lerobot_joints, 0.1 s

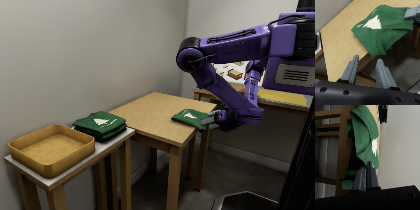R joints 39 47 64 117 -87 83 -7, 352 -76 744, 89 39 -25, 17 22 96, 4. L joints 84 14 25 134 -54 119 58, 316 93 765, 81 -25 -53, -55 -62 -56, 40. Torso joints 734. Base. Camera 127 920 1149, 46 -82 -34, -87 -50 4
{"right_j1.pos": 39.4, "right_j2.pos": 47.2, "right_j3.pos": 63.9, "right_j4.pos": 117.2, "right_j5.pos": -86.6, "right_j6.pos": 82.8, "right_j7.pos": -7.3, "right_grip.pos": 4, "left_j1.pos": 83.6, "left_j2.pos": 13.7, "left_j3.pos": 25.1, "left_j4.pos": 133.7, "left_j5.pos": -53.5, "left_j6.pos": 119.3, "left_j7.pos": 58.4, "left_grip.pos": 42, "t1.pos": 734.1, "forward.pos": 0.0, "left.pos": 0.0, "turn_left.pos": 0.0}

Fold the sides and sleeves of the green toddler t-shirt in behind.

{"right_j1.pos": 39.4, "right_j2.pos": 47.2, "right_j3.pos": 63.9, "right_j4.pos": 117.2, "right_j5.pos": -86.6, "right_j6.pos": 82.8, "right_j7.pos": -7.3, "right_grip.pos": 5, "left_j1.pos": 82.0, "left_j2.pos": 7.2, "left_j3.pos": 21.0, "left_j4.pos": 131.0, "left_j5.pos": -59.1, "left_j6.pos": 127.4, "left_j7.pos": 48.6, "left_grip.pos": 42, "t1.pos": 734.1, "forward.pos": 0.0, "left.pos": 0.0, "turn_left.pos": 0.0}
